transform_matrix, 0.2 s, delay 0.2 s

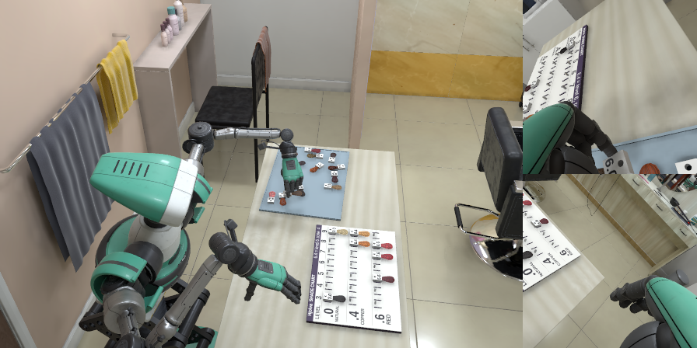R 501 -206 1171, 1 1 -100, 92 38 1, 96, tips 15 -12 123, 21 106 124, 4 106 125, -13 107 122, -28 104 102. L 367 498 913, -1 0 -100, -43 90 1, 11, tips 15 -27 124, 16 -63 126, 6 -44 65, -9 -41 57, -21 -41 52. Base. Camera 735 -1010 2191, -24 76 -61, 96 28 -2
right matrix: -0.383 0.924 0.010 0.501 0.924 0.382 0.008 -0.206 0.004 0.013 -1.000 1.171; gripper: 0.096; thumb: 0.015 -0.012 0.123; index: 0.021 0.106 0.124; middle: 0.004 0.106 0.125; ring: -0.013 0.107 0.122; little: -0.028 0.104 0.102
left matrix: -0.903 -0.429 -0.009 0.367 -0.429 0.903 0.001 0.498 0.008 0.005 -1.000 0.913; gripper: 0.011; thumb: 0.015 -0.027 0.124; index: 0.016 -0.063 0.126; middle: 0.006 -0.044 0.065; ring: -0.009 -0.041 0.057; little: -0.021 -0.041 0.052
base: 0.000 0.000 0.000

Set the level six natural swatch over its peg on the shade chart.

right matrix: -0.383 0.924 0.010 0.502 0.924 0.383 0.009 -0.206 0.004 0.013 -1.000 1.171
left matrix: -0.939 -0.345 -0.009 0.430 -0.345 0.939 0.001 0.423 0.008 0.004 -1.000 0.912; gripper: 0.000; thumb: 0.016 -0.041 0.120; index: 0.018 -0.049 0.121; middle: 0.006 -0.045 0.062; ring: -0.010 -0.042 0.057; little: -0.021 -0.041 0.051
